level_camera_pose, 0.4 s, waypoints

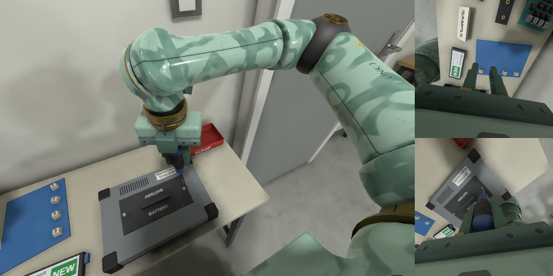R -66 308 225, 1 100 1, 100 -1 -4, 29. L -478 336 71, 0 100 1, -45 -1 89, 24. Base. Camera 505, 0 73 68, 100 0 0
R483577306501600501600499496029 L381584268500600501455499589024 B500500500

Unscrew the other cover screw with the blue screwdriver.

R484577306501600500564499577000
